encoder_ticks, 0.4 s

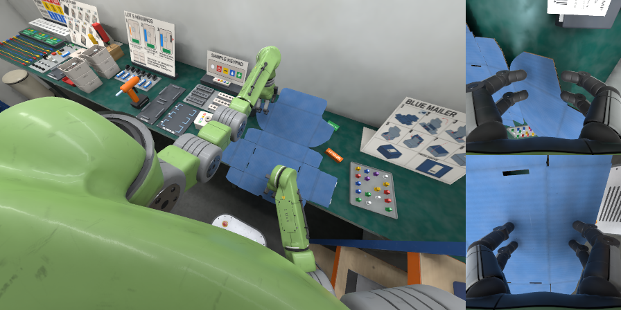R joints -33 -38 56 83 138 106 -1, 395 -37 16, 27 0 -96, -96 1 -27, 93, tips 18 -54 147, 18 55 146, -18 54 147, -18 -55 146. L joints -1 48 15 43 52 -126 -133, 700 153 161, 9 -14 -99, 100 0 9, 48, tips 18 32 131, 18 -32 131, -18 -32 131, -18 36 131. Torso joints 729. Base. Camera 91 31 757, 41 22 -88, 46 -89 0
1672,1618,2686,2993,3617,3255,2037,93,18,-54,147,18,55,146,-18,54,147,-18,-55,146,2036,2594,2222,2538,2643,617,536,48,18,32,131,18,-32,131,-18,-32,131,-18,36,131,729,0,0,2048

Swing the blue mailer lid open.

1750,1750,2755,2780,3590,3496,1835,93,18,-55,147,18,54,147,-18,50,147,-18,-54,146,2033,2555,2211,2569,2615,659,501,48,18,32,131,18,-32,131,-18,-32,131,-18,21,128,729,0,0,2048
